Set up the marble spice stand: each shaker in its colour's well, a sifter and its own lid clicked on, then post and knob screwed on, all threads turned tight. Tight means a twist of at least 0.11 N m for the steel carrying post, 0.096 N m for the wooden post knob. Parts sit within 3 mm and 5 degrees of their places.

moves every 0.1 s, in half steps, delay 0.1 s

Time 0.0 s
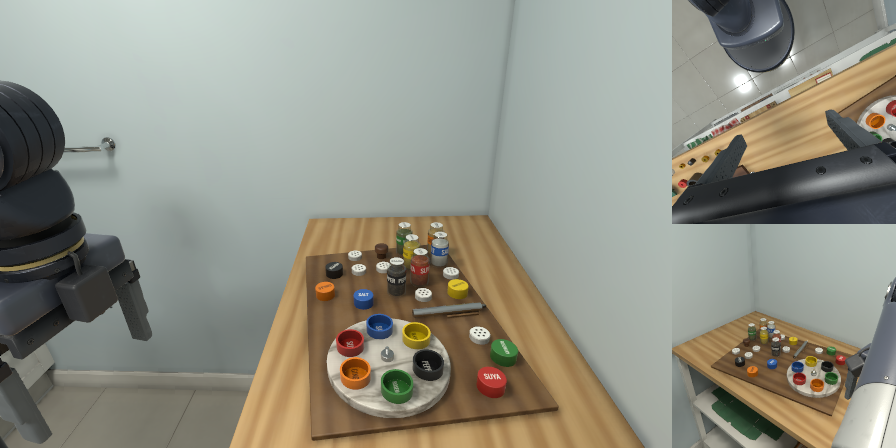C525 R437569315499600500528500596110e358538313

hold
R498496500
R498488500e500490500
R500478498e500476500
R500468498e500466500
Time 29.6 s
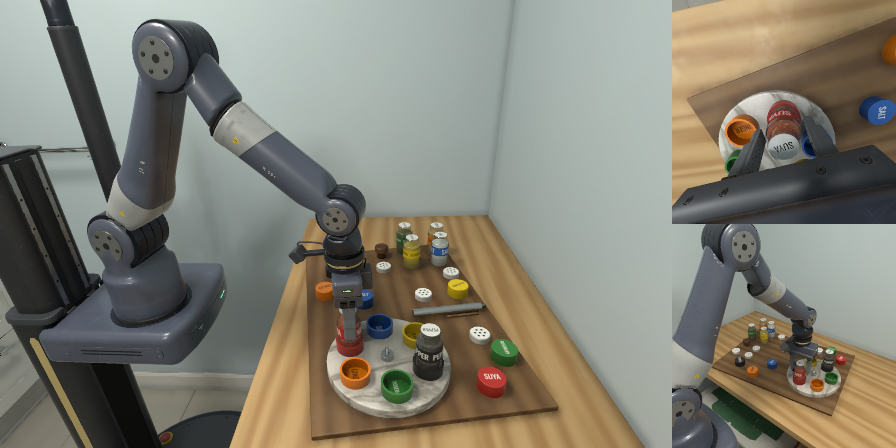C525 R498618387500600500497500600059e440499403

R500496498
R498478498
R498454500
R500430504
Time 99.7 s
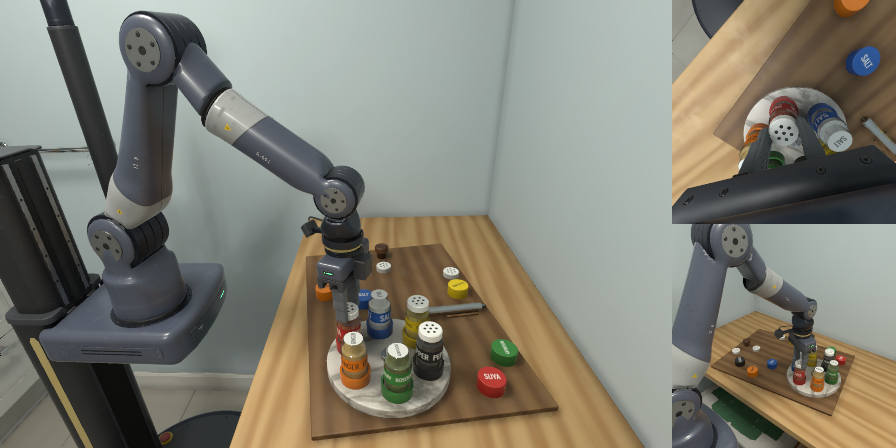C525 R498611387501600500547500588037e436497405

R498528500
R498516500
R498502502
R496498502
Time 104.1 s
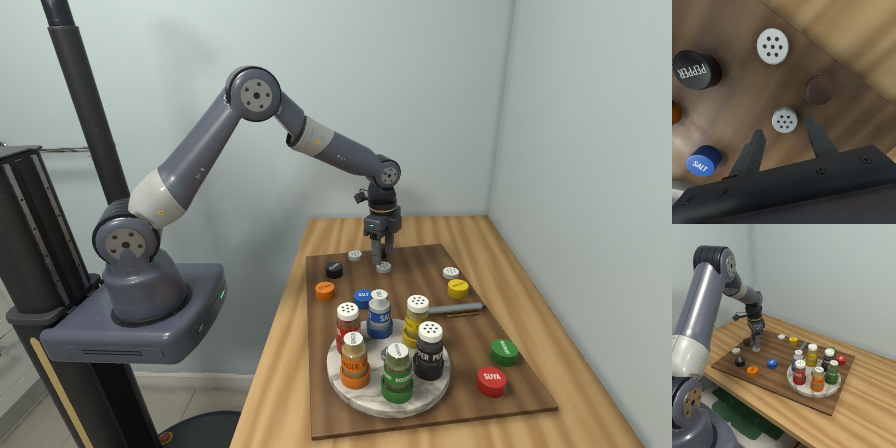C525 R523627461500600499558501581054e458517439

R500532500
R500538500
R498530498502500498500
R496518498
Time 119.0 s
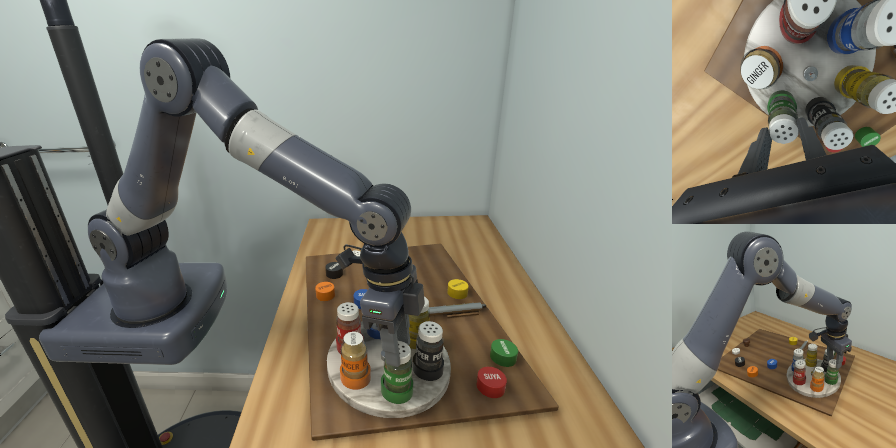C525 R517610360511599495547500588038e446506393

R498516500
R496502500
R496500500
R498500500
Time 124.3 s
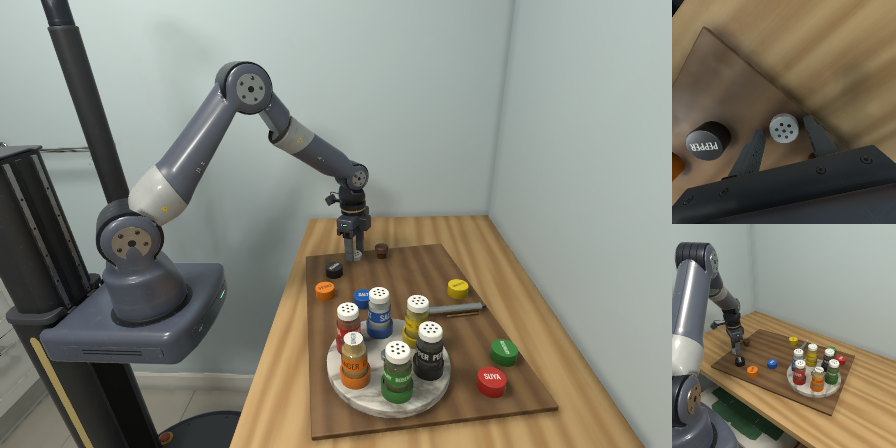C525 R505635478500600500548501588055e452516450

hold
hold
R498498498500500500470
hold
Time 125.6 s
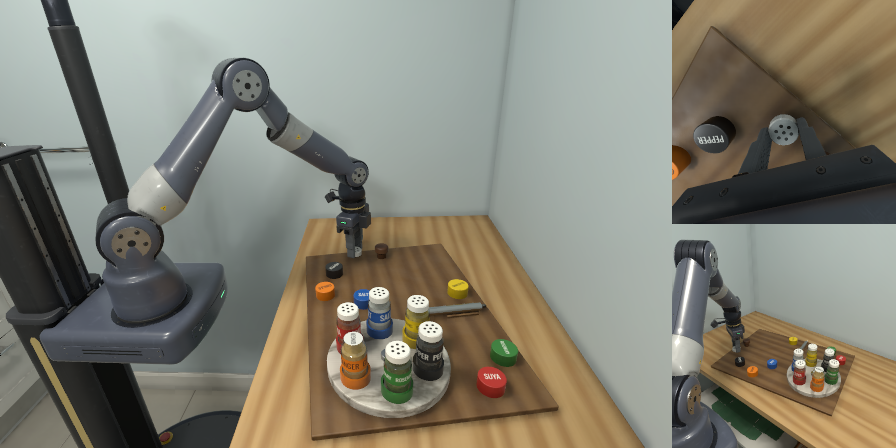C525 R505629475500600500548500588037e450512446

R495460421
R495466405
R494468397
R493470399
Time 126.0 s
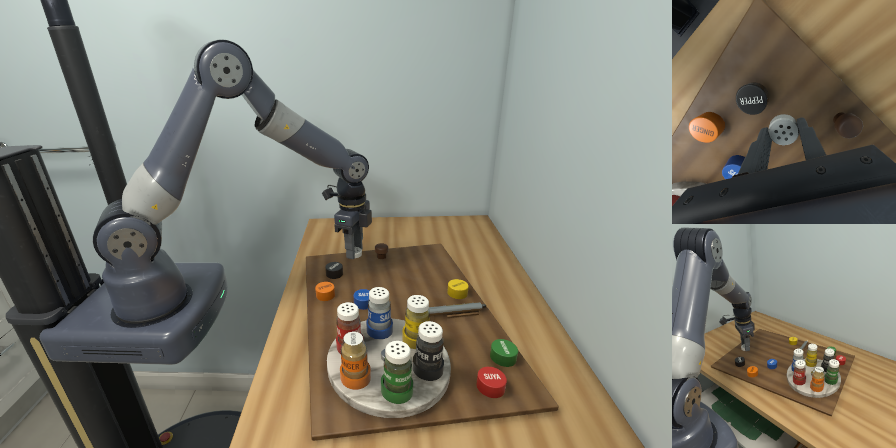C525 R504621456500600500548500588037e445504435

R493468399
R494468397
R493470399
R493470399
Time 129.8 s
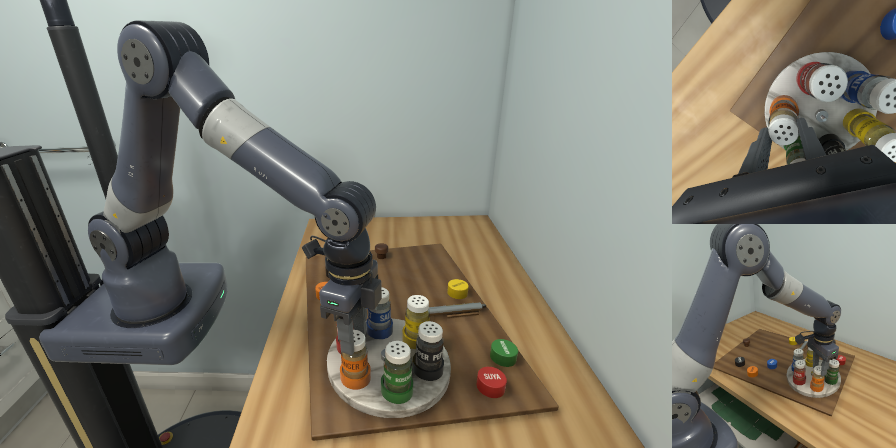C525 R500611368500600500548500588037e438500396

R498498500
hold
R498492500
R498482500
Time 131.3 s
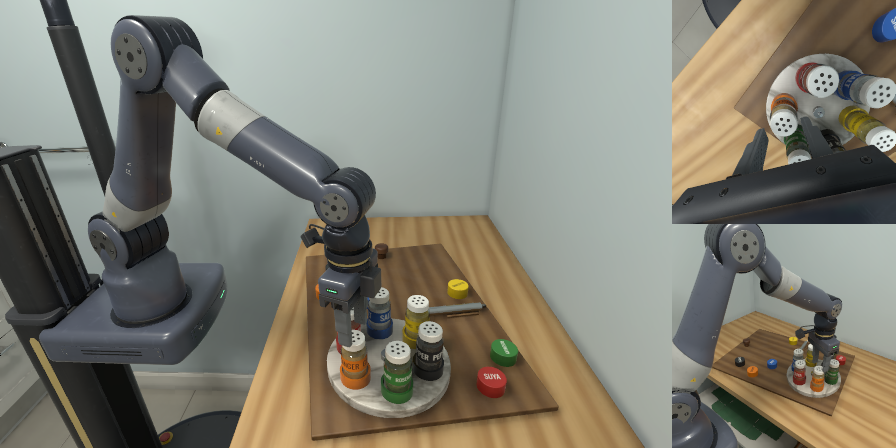C525 R500605368500600500548500588047e436498397

hold
R498500500
hold
R498500500500500500460
R498498500500500500460
R498498500500500500460
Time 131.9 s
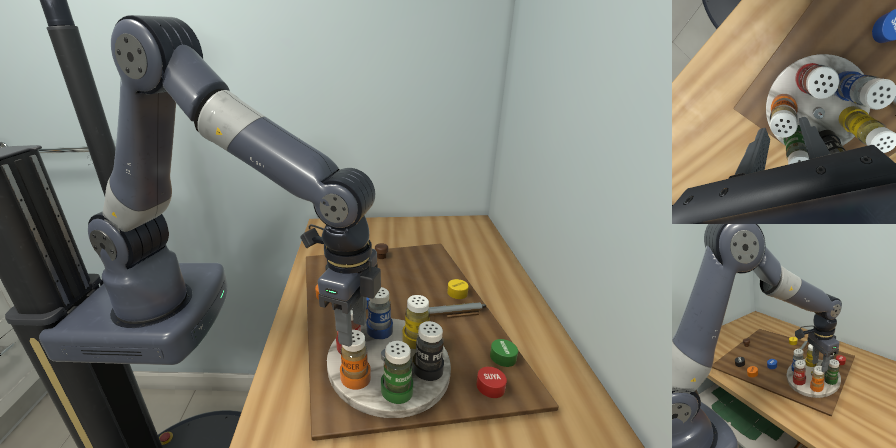C525 R499606368500600500548500588034e436498397

R500498500500500500466
hold
R498500500
hold
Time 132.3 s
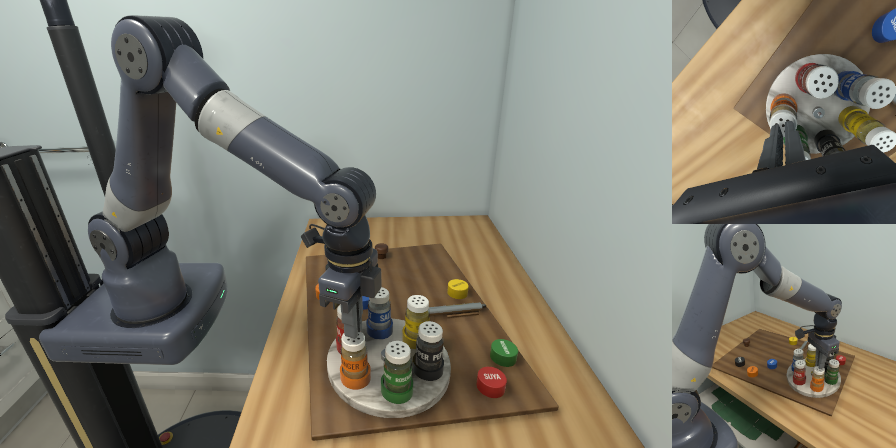C525 R500606368500600500548500588000e436498397

hold
R502498502
R517494514
R536492527
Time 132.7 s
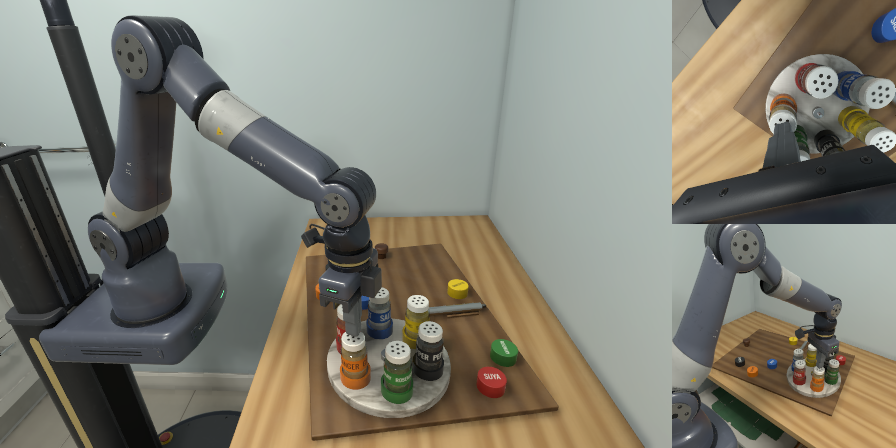C525 R501605370500600500547500588000e436499398

R558494542
R575498553
R581502558
R581502558
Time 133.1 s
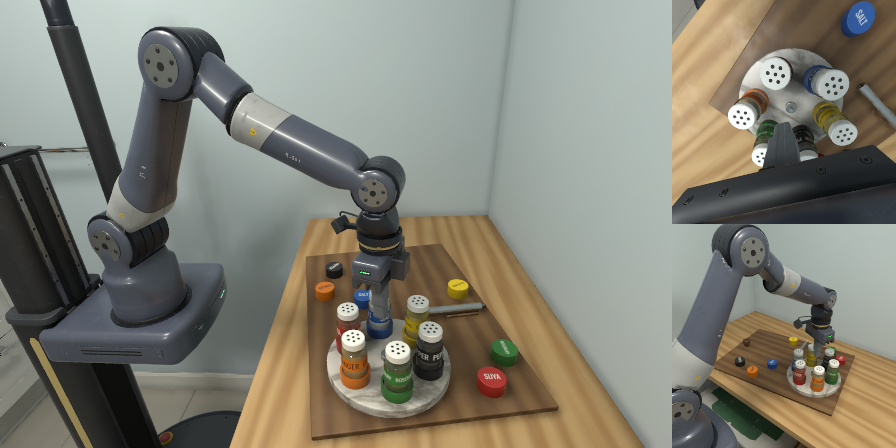C525 R516605380500600500548500588000e446504401

R575504553
R566508546
R540518528
R511526509
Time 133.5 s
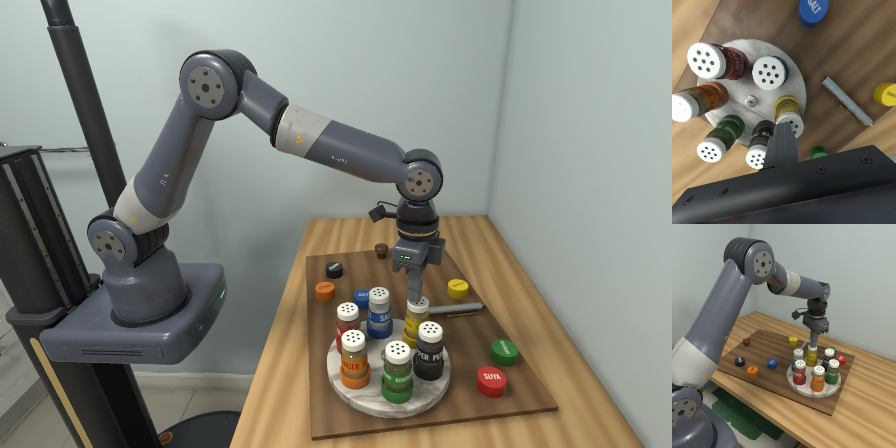C525 R530607390499600500547501588000e455511404

R498528500
R496534498
R496536498
hold
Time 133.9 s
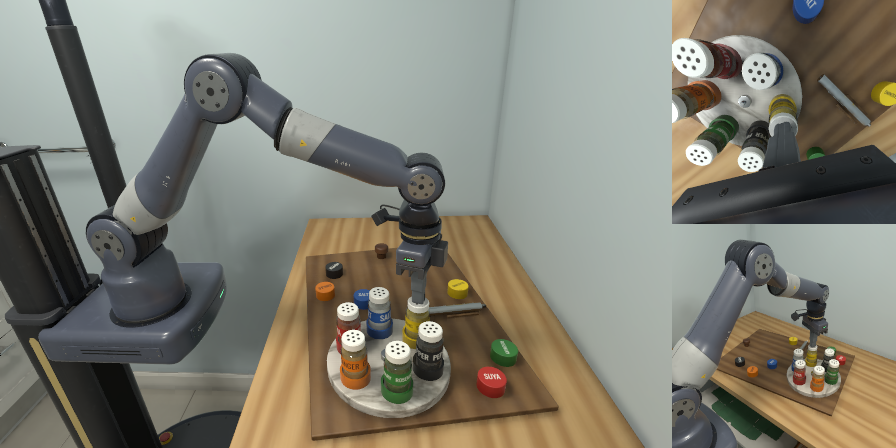C525 R530608390501600500547500588000e456512404

hold
R496508500
R492486501
R467478513
R437478526
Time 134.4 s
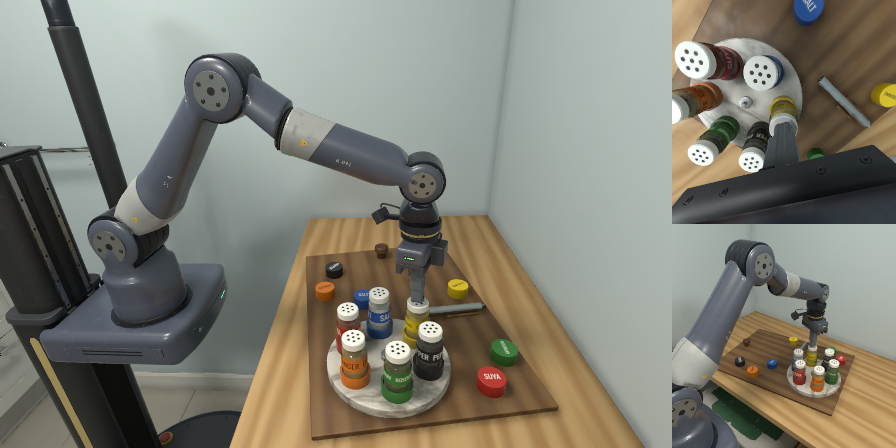C525 R528606391500600500547500588000e453509405

R420492535
R423508533
R450522521
R481528508
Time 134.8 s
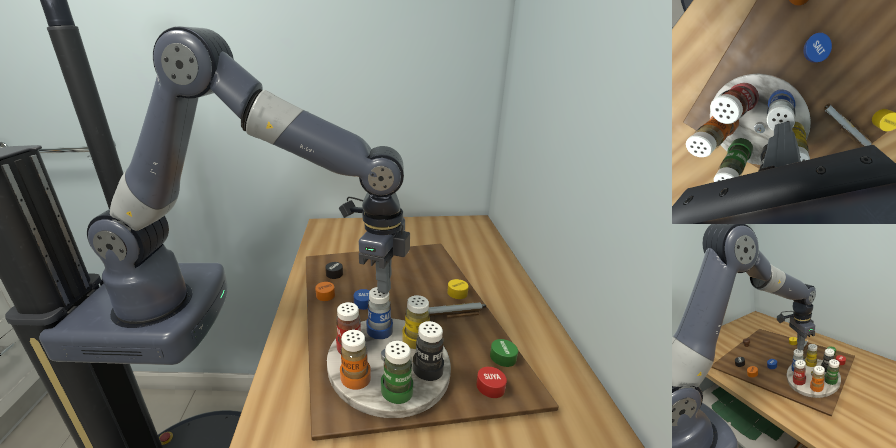C525 R513607398500600500547500588000e444501409

R498530500
R498536500
R498524500
R498506500
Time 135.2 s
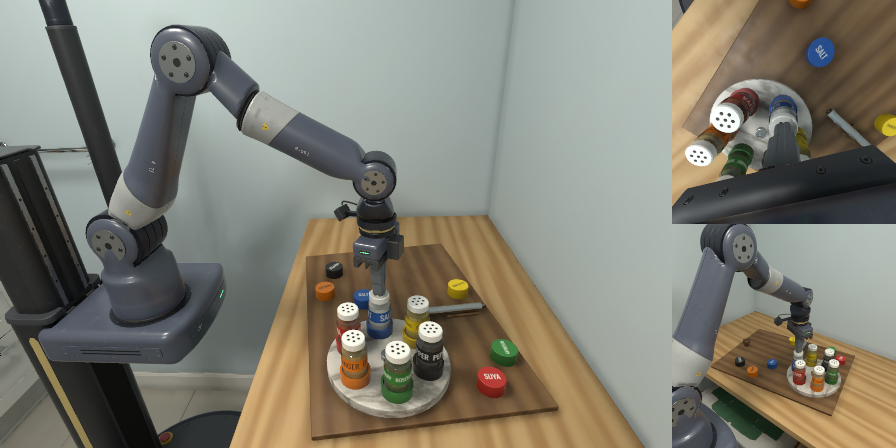C525 R513608398501600500548500588000e444501409

R498492500
R498482500
R498480498
hold
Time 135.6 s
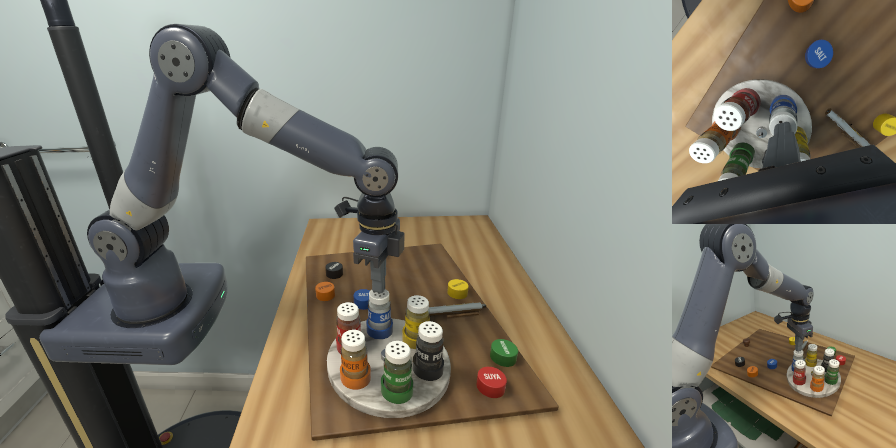C525 R513606398500600500547500588000e443501409

hold
R500500500
R500498502500500500540
R497488506500500500540
R495480516500500500540
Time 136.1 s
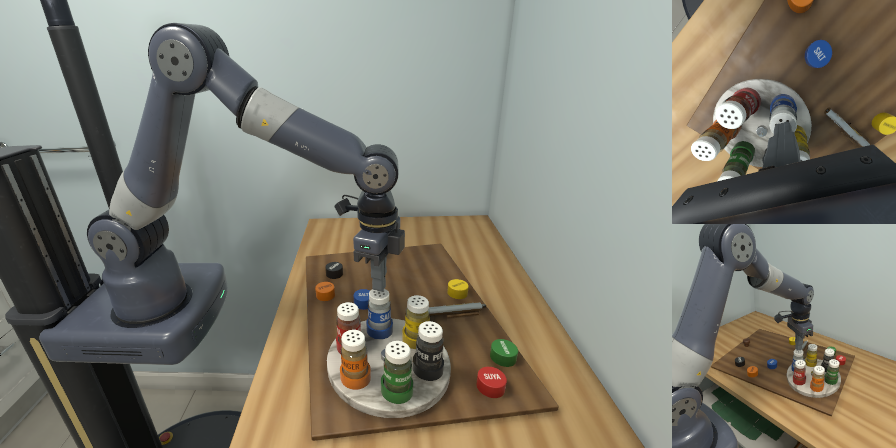C525 R513605398500600500548500588003e442500409

R489486535500500500540
R485498557500500498540
R481508575500500498536
R480518583
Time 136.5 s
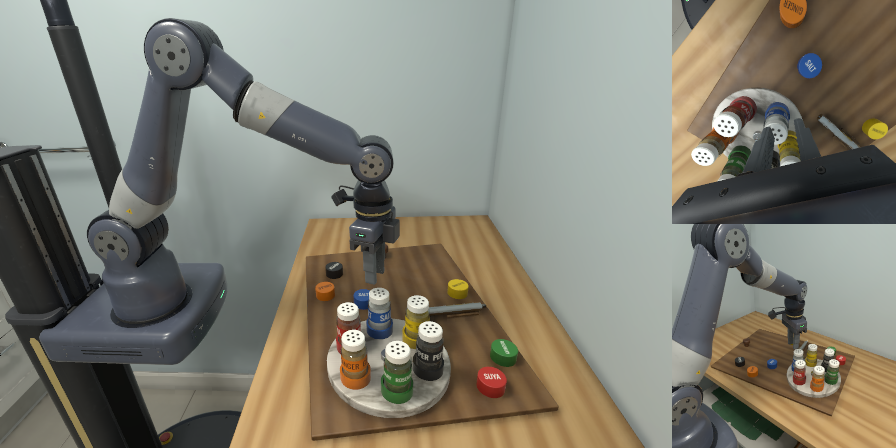C525 R511603407500600500548500588039e439498414

R480538581
R484558569
R488568547
R493570528
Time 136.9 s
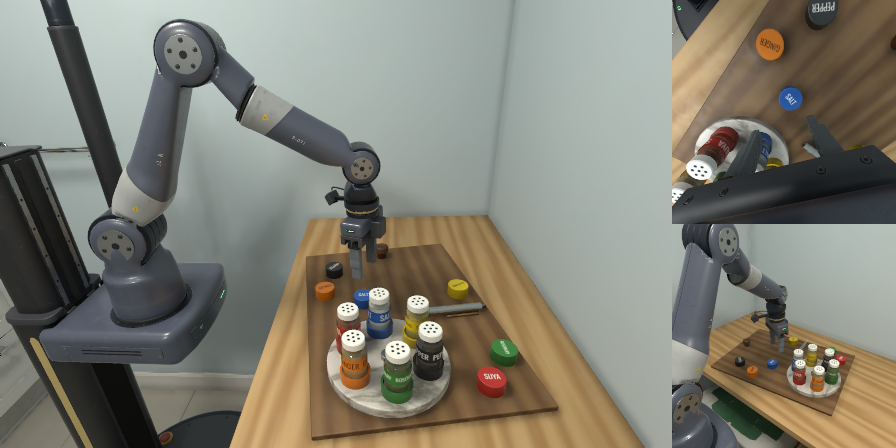C525 R508613424500600499548500588062e443500420

R497554510
R498536504
R498518500
hold
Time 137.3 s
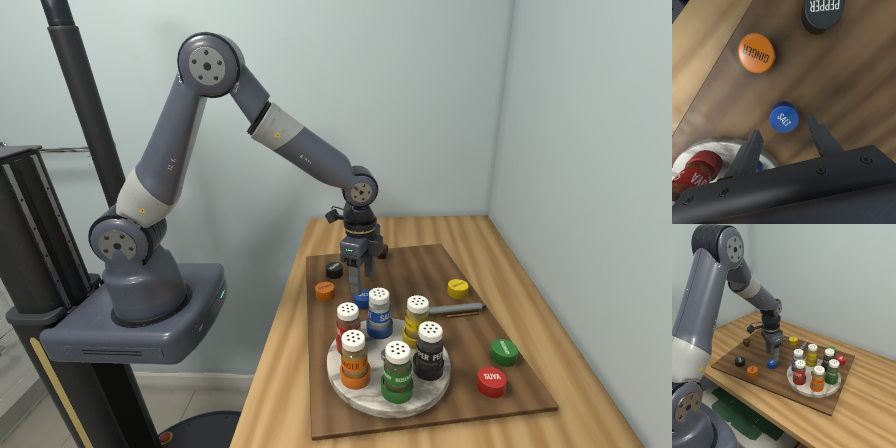C525 R507624426500600499548500588062e448504422

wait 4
R498498498
hold
R498498498
hold
hold
R498512500
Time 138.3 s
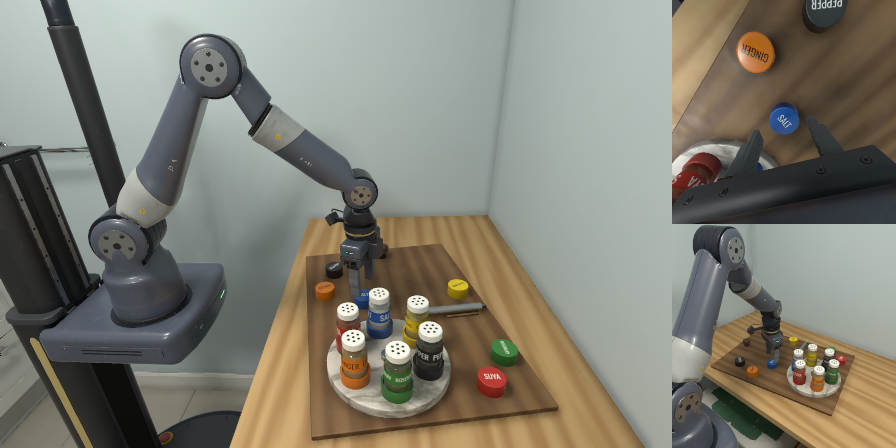C525 R507624426500600500548500588062e448504421

R498526500
R496536500
R498536500
R498532500
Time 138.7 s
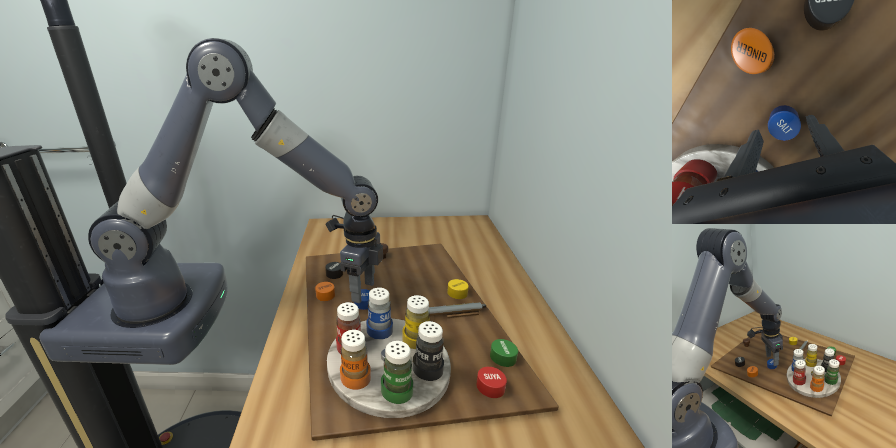C525 R507630426500600500548500588062e452507422

R500522500
R498512500
hold
hold
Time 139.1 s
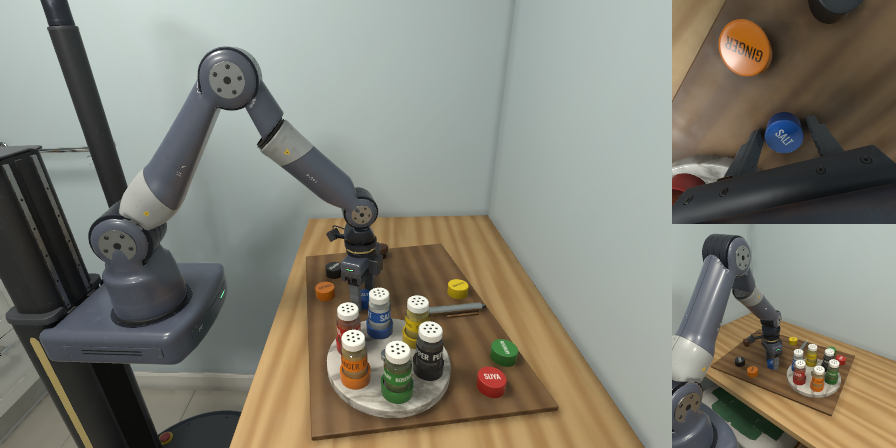C525 R507634426500600500548500588062e454509422

hold
R498498498500500500470
hold
hold
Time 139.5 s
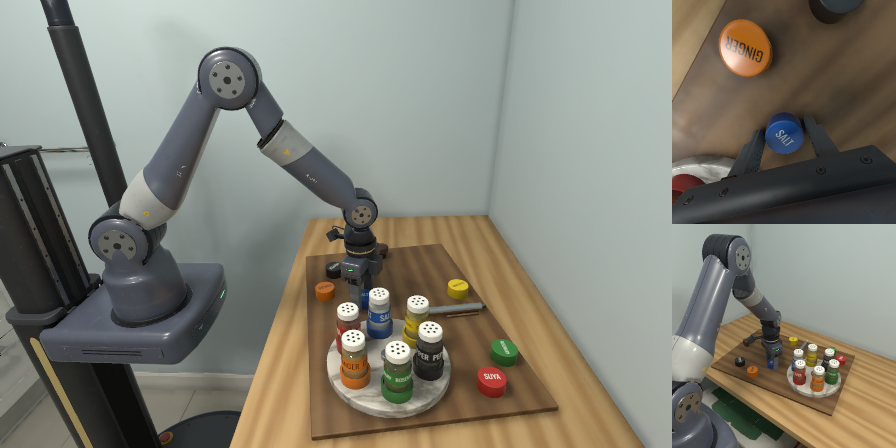C525 R507634426500600499548500588046e454509422

hold
hold
hold
R498488500
R498472500
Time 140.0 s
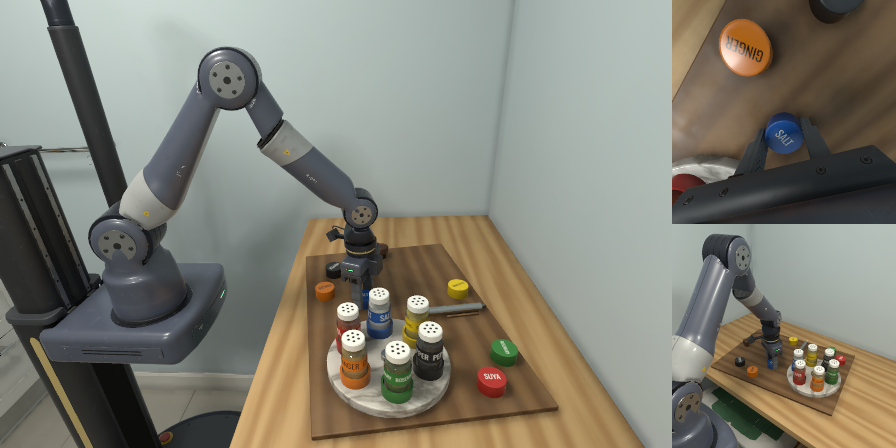C525 R507634426500600499548500588044e453509422

R498448498
R498422498
R499408494
R501404484
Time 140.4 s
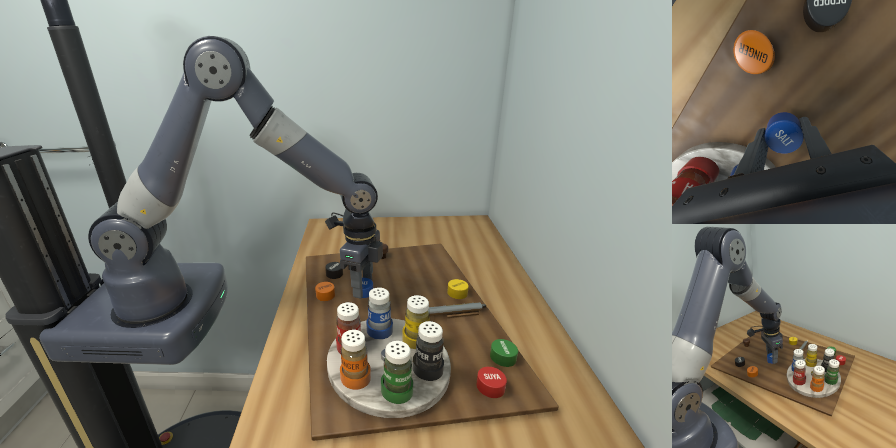C525 R507621426501600500548500588044e445502421

R505416464
R511432443
R515454421
R519474409
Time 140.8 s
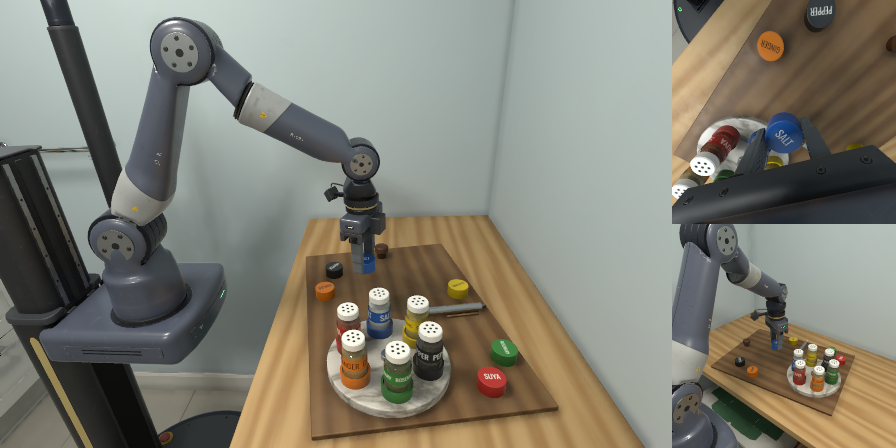C525 R509604417501600500548500588044e438497416

R518488411
R515494423
R509502449
R504516474
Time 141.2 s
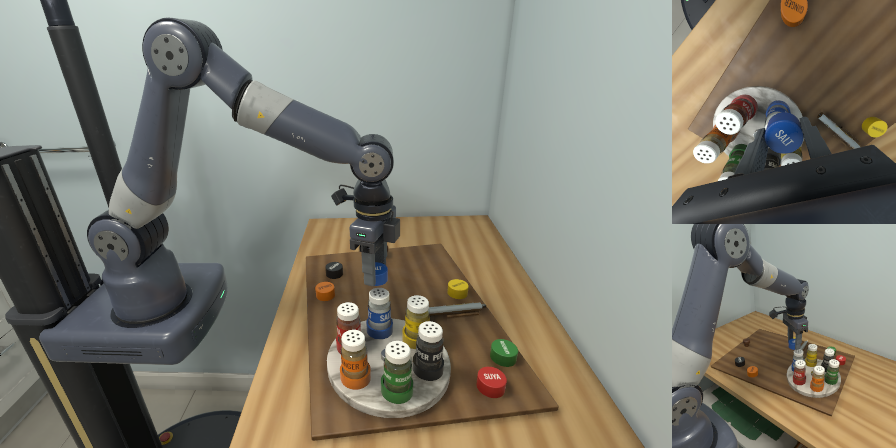C525 R513602399500600500548500588044e441499409

R501520492
R498510498
R498502500500500500500
hold
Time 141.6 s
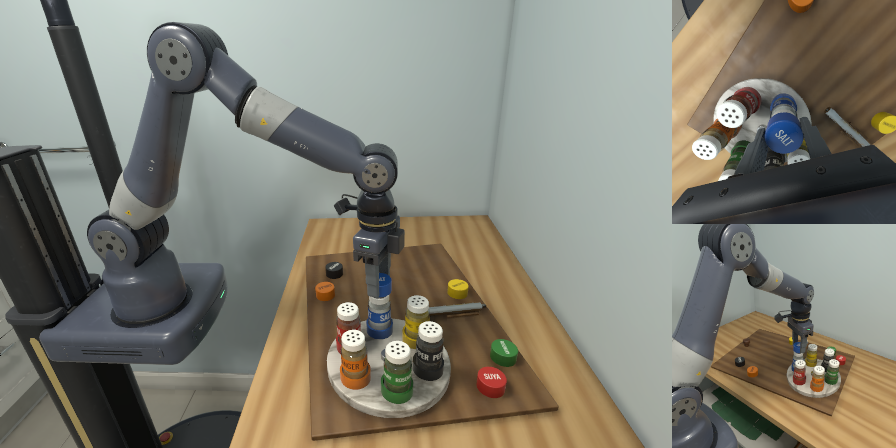C525 R513605397500600500547500588044e442500409

hold
R498498500
hold
R498504500
R496510500
R496514500
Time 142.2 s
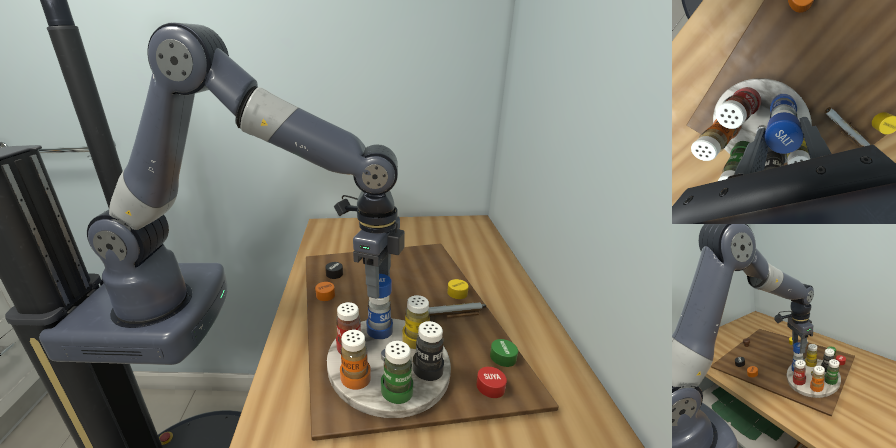C525 R513606398500600500547500588044e443501409

R498516500
R498520498
R498524498
R498528500
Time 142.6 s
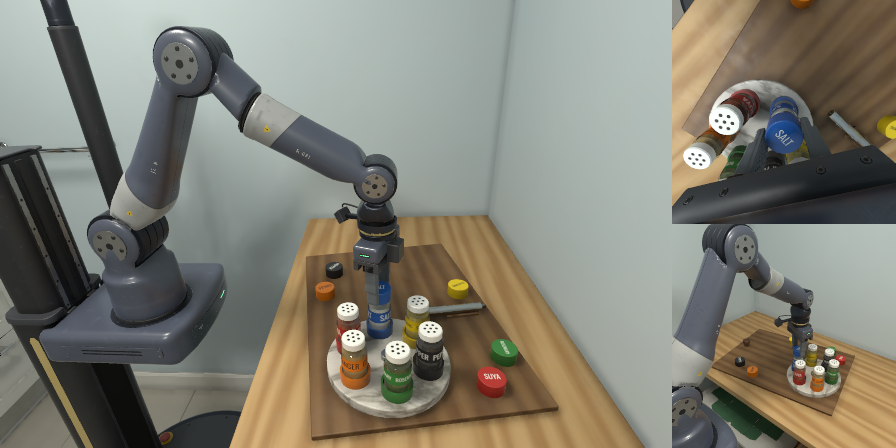C525 R513611397500600500547500588044e445502408

R498528500
R498528500
hold
R498516500
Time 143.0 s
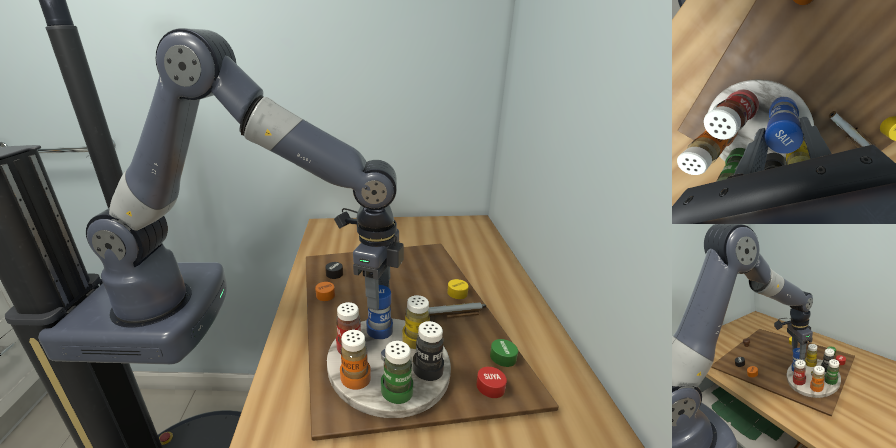C525 R513612398501600500547500588044e446503408

R498504500
R498502500
hold
hold
R498498500
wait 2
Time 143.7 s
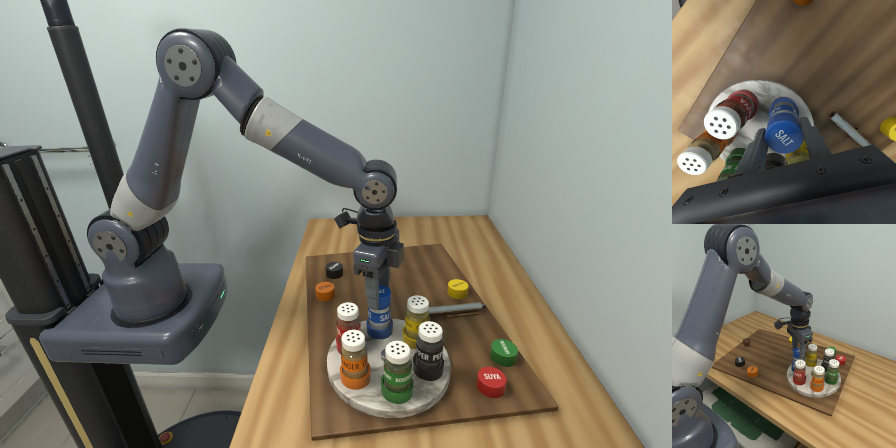C525 R513612398500600500547500588044e445502408

hold
R498500500500500500517
hold
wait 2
R498490498
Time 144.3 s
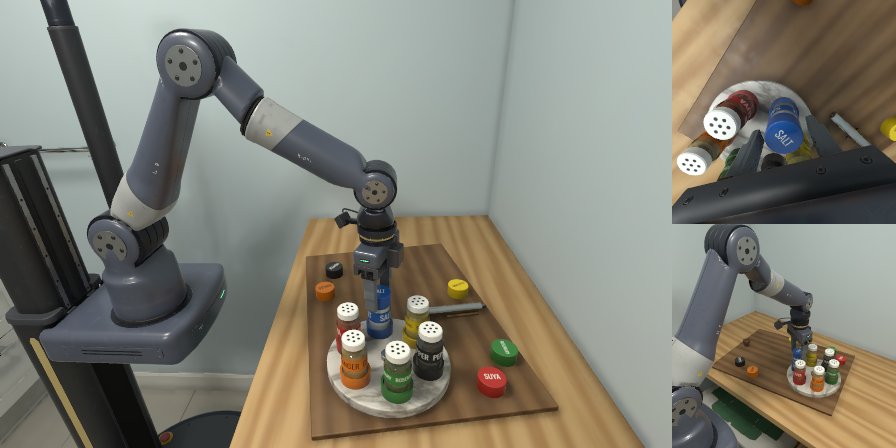C525 R513612398500600500547500588061e445502408

R498474498
R502460496
R509450493
R522456482
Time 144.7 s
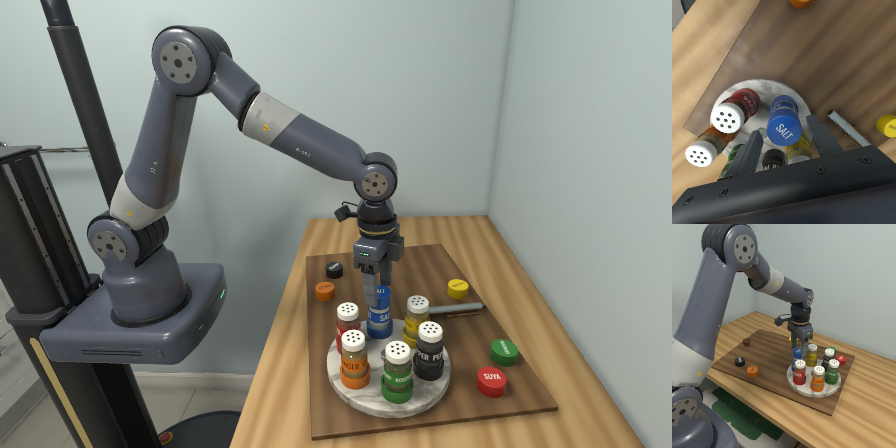C525 R514606397500600500547500588061e443501409

R542478464
R561494449
R574502441
R580504435
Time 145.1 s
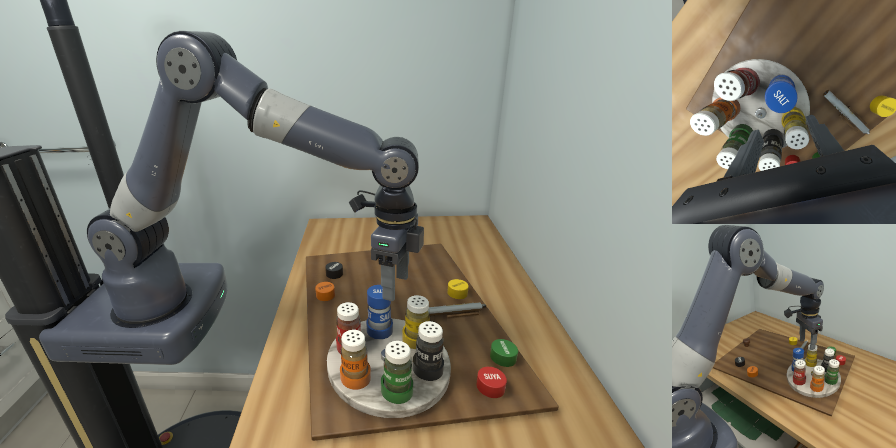C525 R524601389500600500547500588061e451508404

R583506433
R583506433
R580508435
R576516439
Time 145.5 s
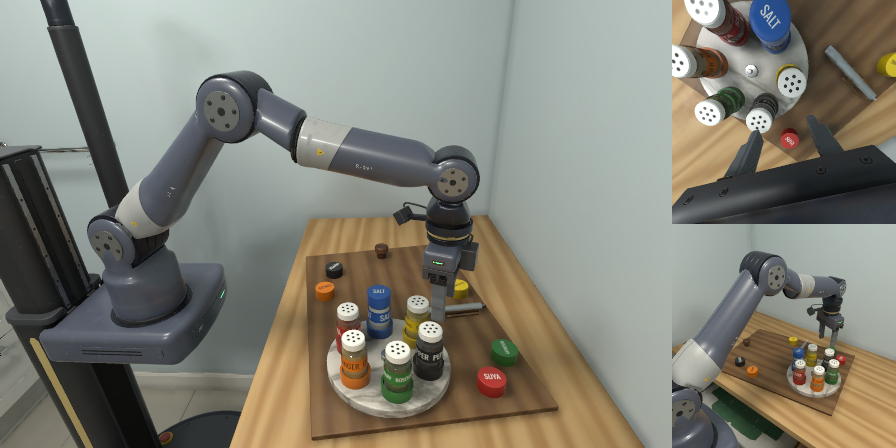C525 R542603374499600500547500588061e465526396

R563532450
R545552466
R528570483
R515574493
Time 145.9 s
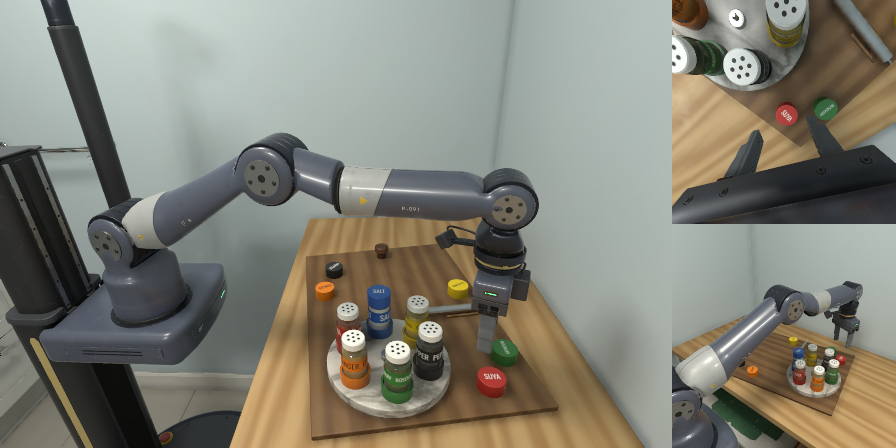C525 R555613365500600500547500588061e475547390

R508558497
R504534498
hold
R498502500
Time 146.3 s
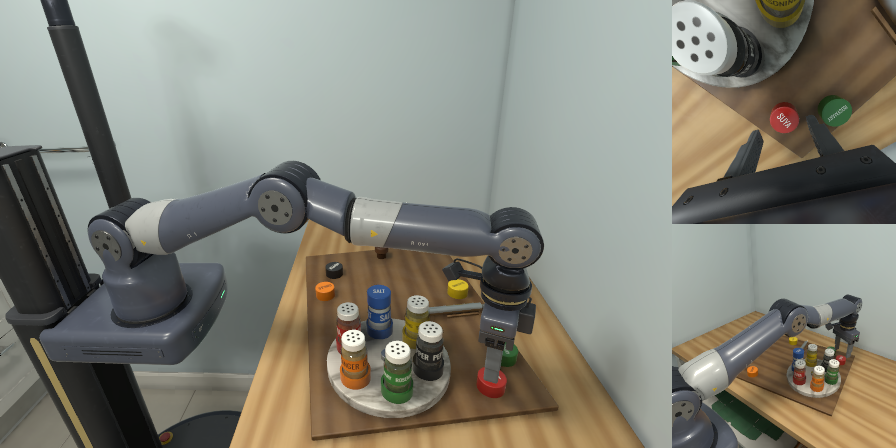C525 R557624364500600500547500588061e477553390

hold
hold
R498512500
R498526500
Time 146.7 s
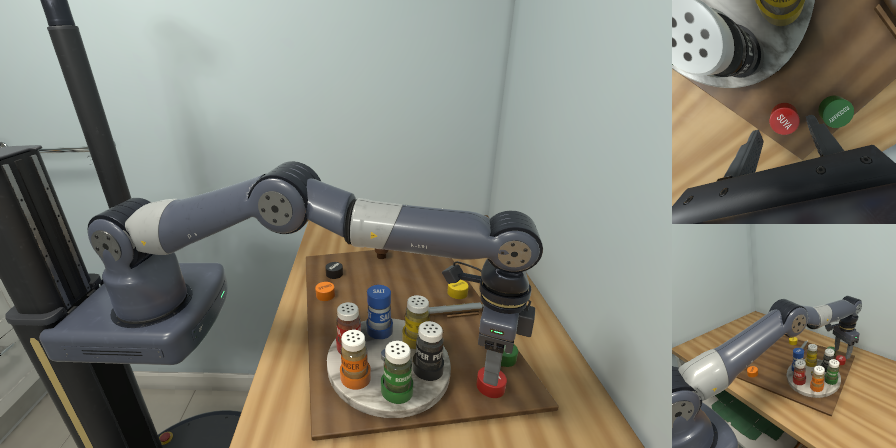C525 R557625364500600500547500588061e477553390

R498536500
R498538500
R498532500
R498522500
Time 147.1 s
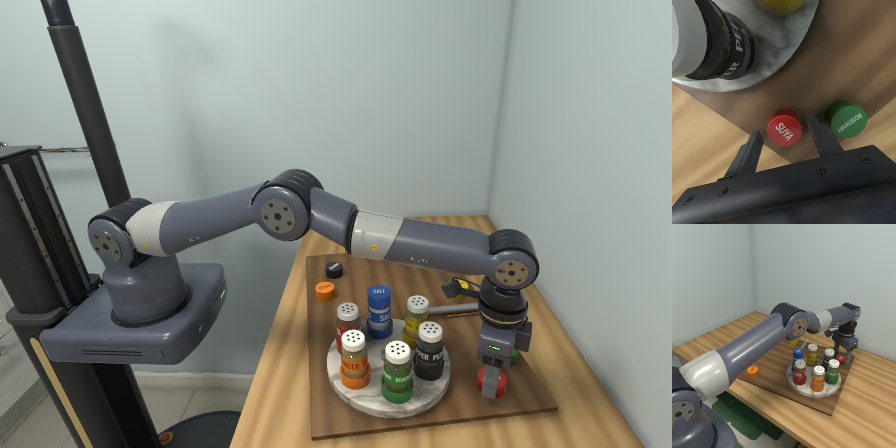C525 R557633364500600500547500588061e477556390

R498512500
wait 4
R498498502
hold
R498498502
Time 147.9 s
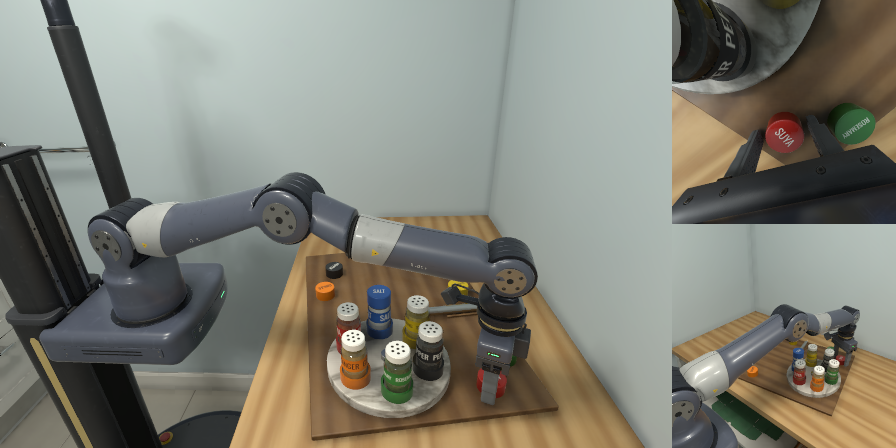C525 R557635364500600500547500588061e478557390

hold
hold
R498498500500500500470
hold
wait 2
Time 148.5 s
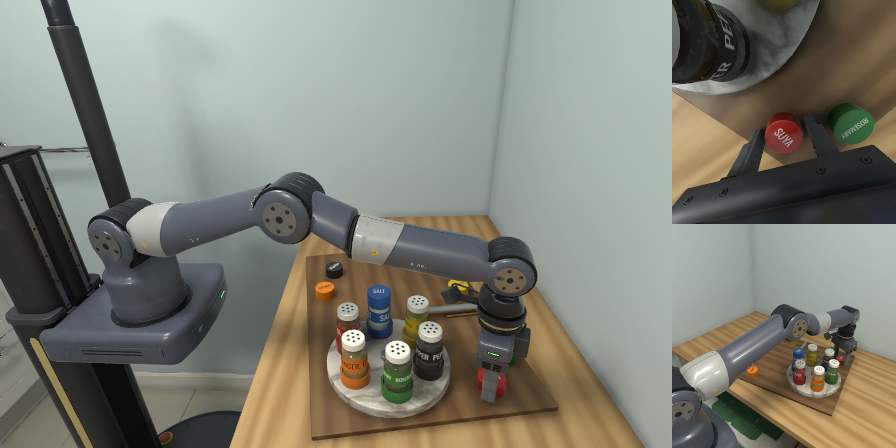C525 R557635364500600500547500588047e478557390

hold
hold
R496488502
R494472501
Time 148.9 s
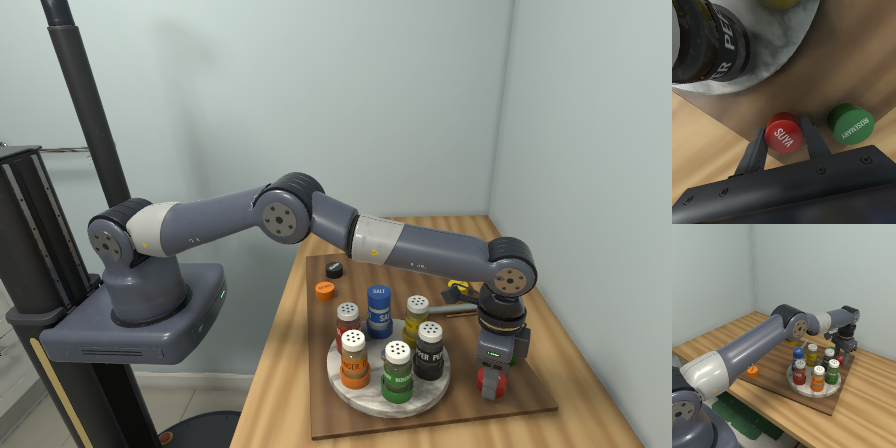C525 R556634364500600500547500588044e477556390

R492448501
R490424501
R486406505
R481402506
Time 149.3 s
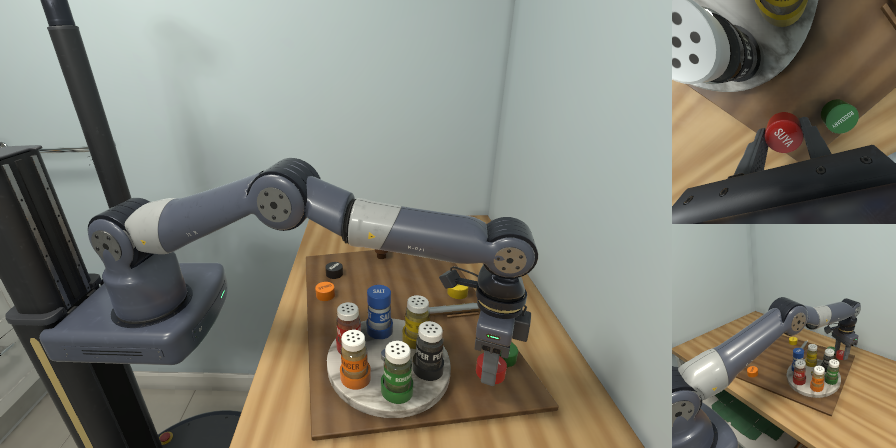C525 R555622365500600500547500588044e475546391

R469408511
R450420517
R431440526
R417466532
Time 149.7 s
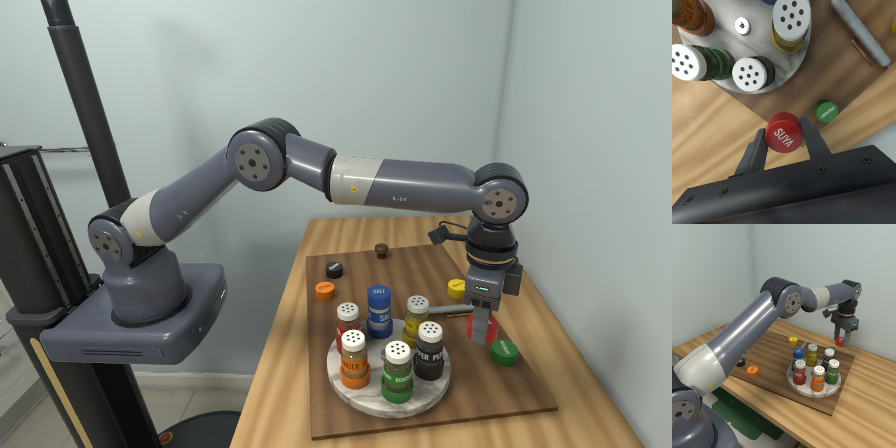C525 R547603368501600500547500588044e465526394

R406484537
R400494537
R400500537
R402502537
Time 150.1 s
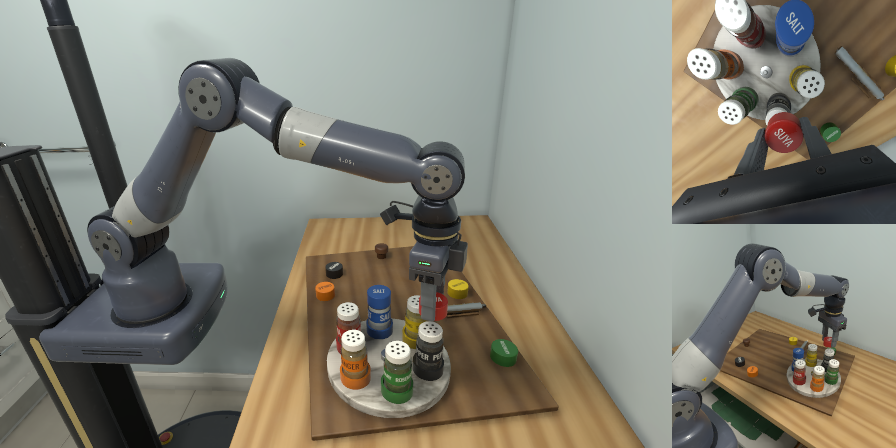C525 R527600375501600500547500588044e450507399

R402504539
R402502537
R411502532
R425504527
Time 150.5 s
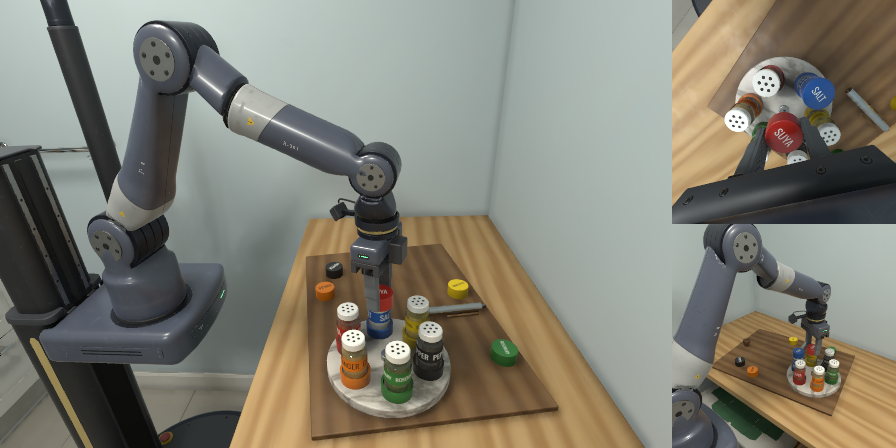C525 R507601384501600500547500588044e435496404

R448512519
R475520510
R492520503
R498510500
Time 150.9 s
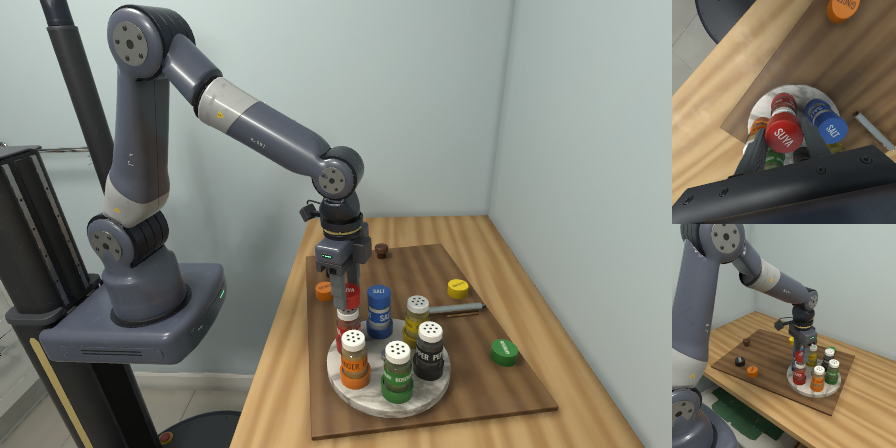C525 R498604387500600500548500588044e432495406

hold
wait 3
R500500498
hold
hold
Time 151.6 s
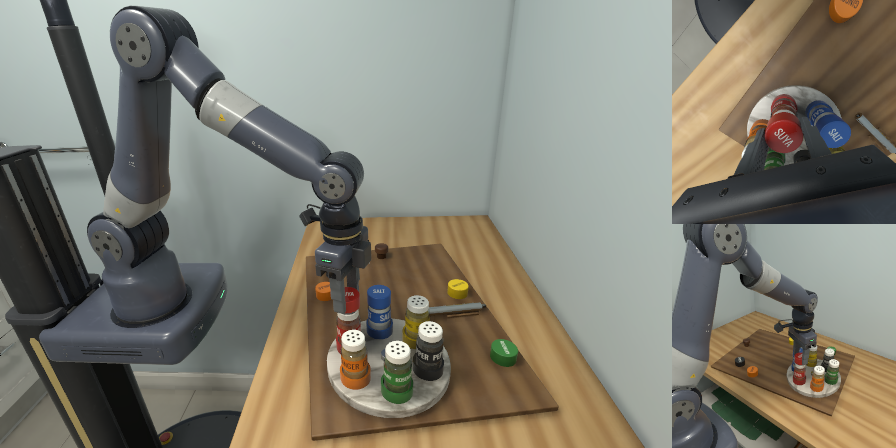C525 R498605387500600500547500588044e432495406

hold
R498504500
R498510502
R498514502
R498516500
